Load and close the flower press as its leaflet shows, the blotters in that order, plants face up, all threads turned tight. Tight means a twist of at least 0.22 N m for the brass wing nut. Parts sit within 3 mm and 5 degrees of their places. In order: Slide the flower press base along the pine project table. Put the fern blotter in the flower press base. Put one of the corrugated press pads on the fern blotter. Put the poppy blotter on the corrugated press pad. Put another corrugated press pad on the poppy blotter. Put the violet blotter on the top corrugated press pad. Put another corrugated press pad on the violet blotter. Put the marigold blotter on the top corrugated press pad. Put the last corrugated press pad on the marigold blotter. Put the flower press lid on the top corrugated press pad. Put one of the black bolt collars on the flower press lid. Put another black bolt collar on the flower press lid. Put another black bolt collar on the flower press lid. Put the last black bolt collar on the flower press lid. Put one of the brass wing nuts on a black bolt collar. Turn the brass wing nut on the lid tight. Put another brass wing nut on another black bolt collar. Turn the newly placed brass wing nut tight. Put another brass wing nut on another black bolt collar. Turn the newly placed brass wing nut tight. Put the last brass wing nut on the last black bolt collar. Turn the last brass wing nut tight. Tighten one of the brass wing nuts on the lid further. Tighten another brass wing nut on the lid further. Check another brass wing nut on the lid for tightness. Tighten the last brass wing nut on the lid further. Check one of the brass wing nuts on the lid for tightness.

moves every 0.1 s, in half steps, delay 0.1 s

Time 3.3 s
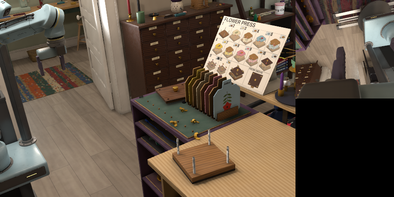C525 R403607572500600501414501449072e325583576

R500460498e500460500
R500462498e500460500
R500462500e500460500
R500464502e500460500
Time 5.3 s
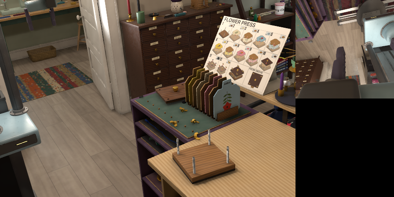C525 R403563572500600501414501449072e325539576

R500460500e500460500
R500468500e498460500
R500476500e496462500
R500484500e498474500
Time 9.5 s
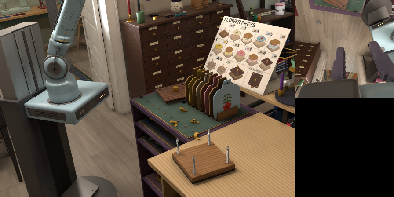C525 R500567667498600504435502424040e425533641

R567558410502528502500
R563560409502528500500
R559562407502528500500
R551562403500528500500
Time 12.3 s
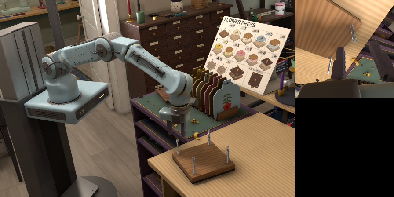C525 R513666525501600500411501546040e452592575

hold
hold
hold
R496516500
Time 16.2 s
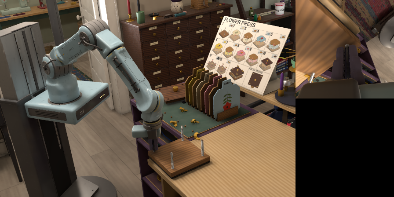C525 R485684532500600499400500506007e438576570

R465496480500482502500
R473494483500490500500
R481494489
hold
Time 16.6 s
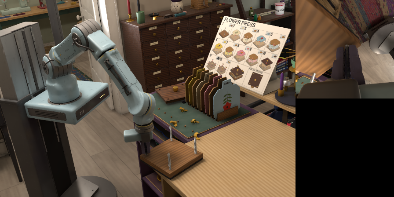C525 R479684528500600500400500492007e433576566

hold
hold
R500500500
hold
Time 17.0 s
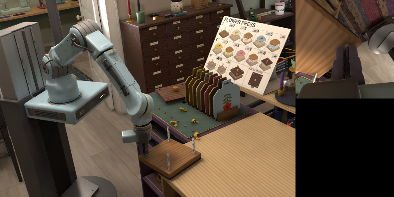C525 R478683528500600500400500492007e433576566

hold
hold
R500500502500500500510
R500500502500500500509
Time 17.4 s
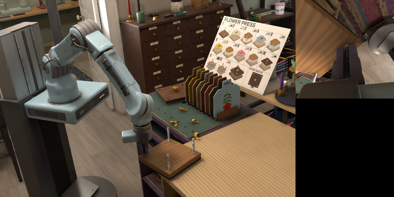C525 R478683528500600500400500492007e433576566

hold
hold
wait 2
R502486498500498500497
R504470498
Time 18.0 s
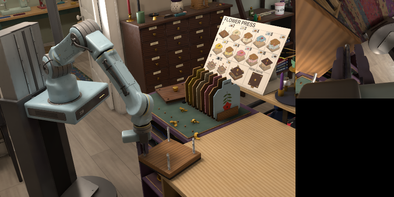C525 R478684528500600500400500492016e433576566

R504450498498500500500
R502440500
R500438502
R502446502500498500500
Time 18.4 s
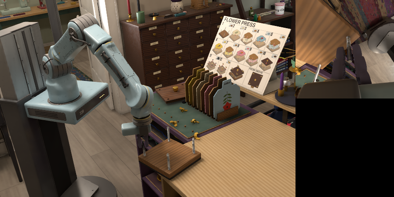C525 R478674527500600499400500492013e431570569

R514466507500492500500
R533484518500482500500
R560488537500466496500
R579484554500454494500
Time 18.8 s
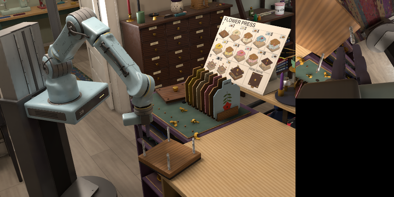C525 R482666530500600499401500485013e431566572

R592478567500446494500
R596478575498442494500
R592476579498442492500
R591476583498442492500e529508522
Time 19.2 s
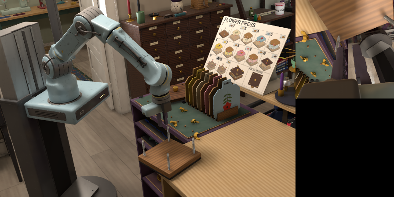C525 R501661543505600499415504448013e437567577

R587476588498442492500
R581478590498442492500
R579476598498440492500
R573476596498444492500
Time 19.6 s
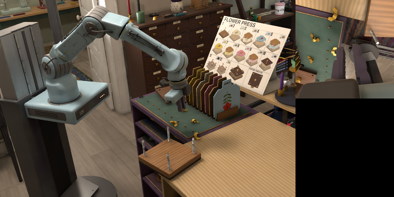C525 R520656563511599501446507416013e444568583

R569476600495444490500
R566476607495444490500
R560478609497444490500
R554480605497444490500
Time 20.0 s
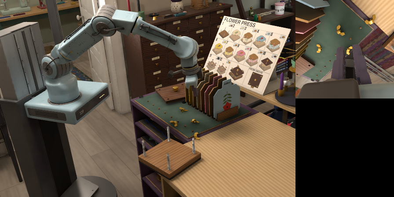C525 R535651585516599504487506401013e451570591

R550476607495444490500
R546474612495446488500e526508537
R537478598497454490500e522510531
R528484581498462492500e517508527
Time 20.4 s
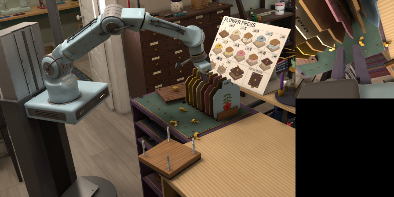C525 R546646609521597509529503404013e457571600

R519488561498472494500
R510492538500482496500
R503496514
hold
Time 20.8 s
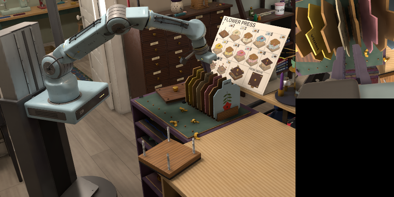C525 R550643622523597512550500413013e460573604

R500500500
hold
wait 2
R504510504
R508520508500502500500
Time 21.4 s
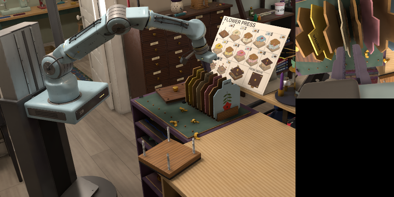C525 R551643623523597513550500413013e461573605

R511530509
R508534508
R506532506
R506518502
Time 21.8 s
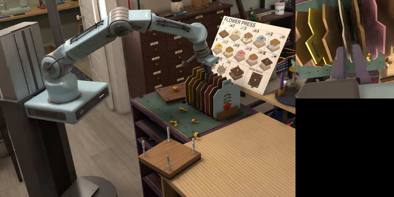C525 R553649625523597513549500413013e464577606

R502506500
hold
hold
hold
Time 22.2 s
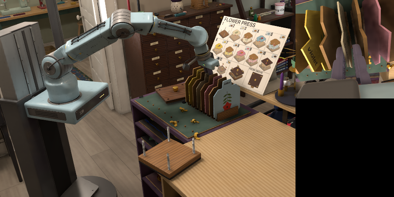C525 R553651625523597513549500413013e464578606

hold
R500500500500500500487
hold
hold
hold
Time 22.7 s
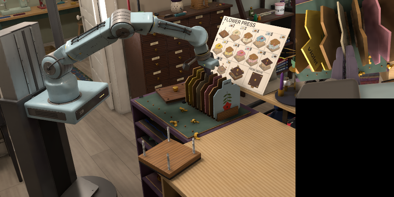C525 R553651625523597513549500413002e464578606

hold
hold
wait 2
R500486500
R498470500
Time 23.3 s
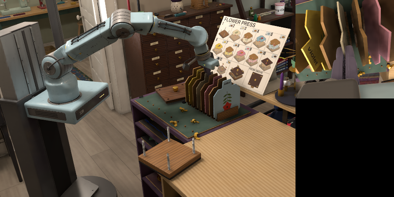C525 R553651625523597513549500413002e464578606

R492448496
R481436489
R457442474
R432456462
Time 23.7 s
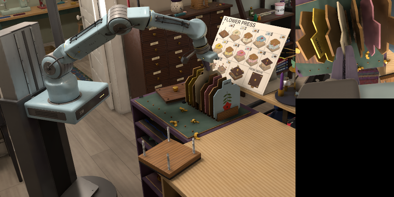C525 R551641624523597513549500413002e461572606

R415470452
R411480449
R407484447e420448456
R407484445
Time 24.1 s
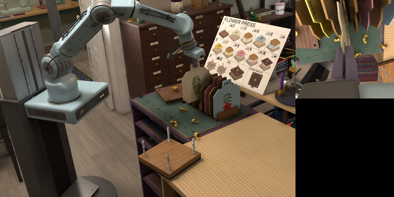C525 R534634614523596512549499413002e446558598

R413486445502498498500
R423490444502496494500
R447498445501494486500
R473506443499490478500
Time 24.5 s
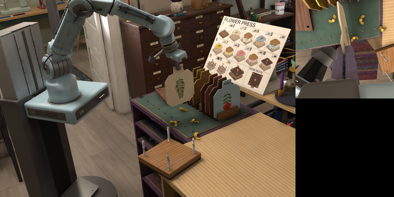C525 R516631602525596513550499414002e428549590

R499512450499488472500
R520514455498488466500
R528514458494490464500
R530514458492492464500
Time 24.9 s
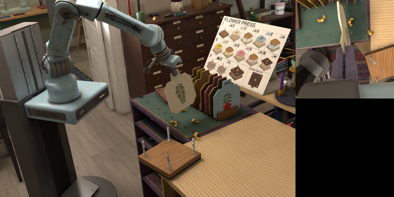C525 R514633591543589515556487418002e419550580

R526514459490496464500
R522512455488498465500
R514510453484500467500
R507510452482502467500
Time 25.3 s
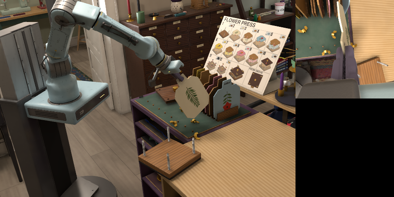C525 R520636581565576511553466422002e417554574

R499508452480504469500
R493510450476506471500
R485510449475508473500
R477508449473510475500
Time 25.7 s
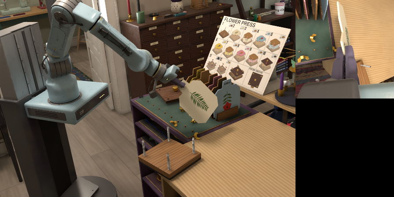C525 R520638571580560499541444428002e419552577

R469510450471510478500
R465512452471512482500
R459516454469512484500
R456518456467512486500
